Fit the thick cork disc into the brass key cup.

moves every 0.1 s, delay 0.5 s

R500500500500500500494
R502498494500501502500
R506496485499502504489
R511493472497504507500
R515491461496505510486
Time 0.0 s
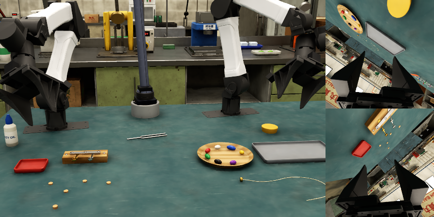C517 R428569449527568432584449483075 L590571484471569434585551516075

R519492451496506513500
R522496445497507514487
R524503443498508515500
R525509445500508515493
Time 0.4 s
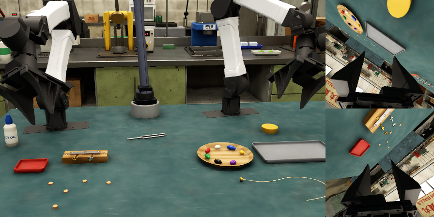C517 R430568444522569431586453481058 L590571484471569434585551516075

R524517449501507515500
R522526451502507515500
R517534458503507514500
R511539467504506512500
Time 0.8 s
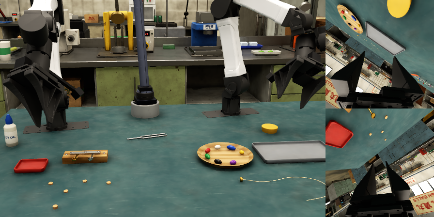C517 R438567423503568427592469475031 L590571484471569434585551516075

R506538478504505510500
R503532486503504507500
R502524491502502504500
R501517494
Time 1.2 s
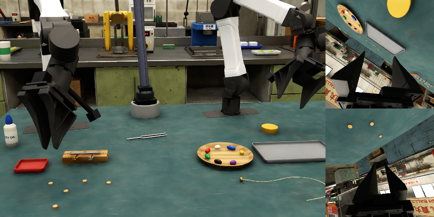C517 R446575404482568429593488465024 L590571484471569434585551516075

R502510496
R502505498
hold
R501502501500500501500
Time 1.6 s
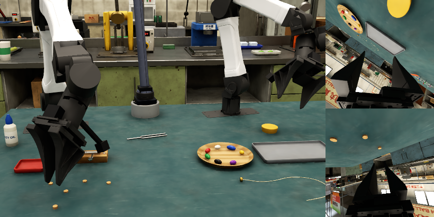C517 R447588398471569434592500460024 L590571484471569434585551516075

hold
R499503500501500501494
R499507499501500500500
R501511497502500500500
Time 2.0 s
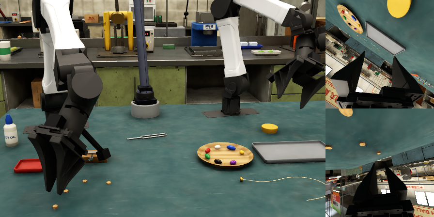C517 R448590397471569433591499460024 L590571484471569434585551516075

R501514496
R500514496502500499500
R499511496
R499508497
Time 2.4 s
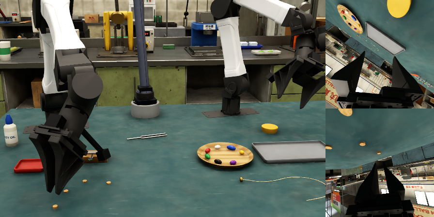C517 R448591397471569434591500459018 L590571484471569434585551516075

R500505498
hold
hold
hold
